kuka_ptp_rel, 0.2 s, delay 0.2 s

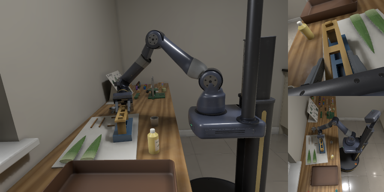R joints 17 56 74 49 84 45, 538 30 938, -11 81 -57, 99 13 0, 55. Torso joints 522. Base. Camera 311 913 1233, 11 -97 -24, -99 -10 -8

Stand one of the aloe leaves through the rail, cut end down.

PTP_REL {A1 -0.05, A2 -0.35, A3 -0.20, A4 -0.02, A5 0.33, A6 0.43}
GRIP(64.1)
